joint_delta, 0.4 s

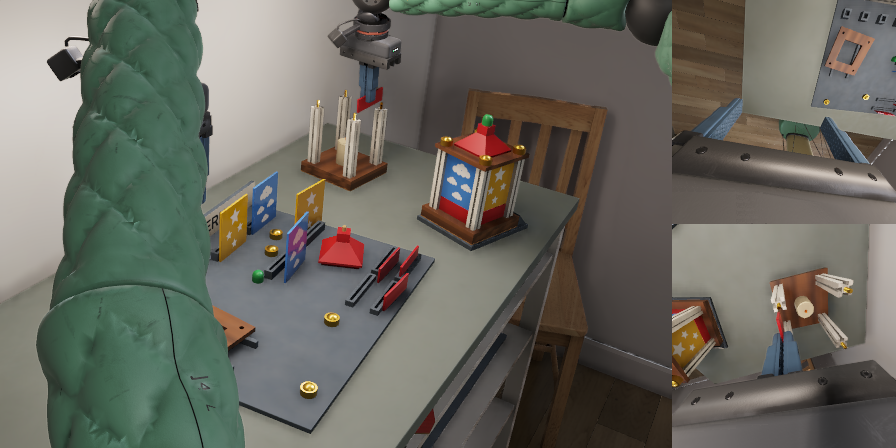R joints 122 46 -125 77 -71 88 -60, 898 -460 188, -1 -9 -100, 99 -10 0, 2. L joints 118 59 -90 105 111 -109 49, 687 362 340, 0 0 -100, 0 -100 0, 110. Torso joints 530. Base. Camera 216 852 709, 42 -77 -48, -85 -52 8

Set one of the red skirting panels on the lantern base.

R493501500501496493501498 B500500500
